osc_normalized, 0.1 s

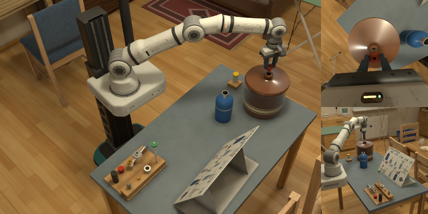R 534 557 292, 0 1 -100, -38 -93 -1, 32. Base. Camera 1260 -625 1467, -55 39 -74, 63 77 -6

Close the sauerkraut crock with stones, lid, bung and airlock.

[0.015, 0.003, -0.027, -0.008, 0.012, 0.000, 1.00, 0.000, 0.000, 0.000]
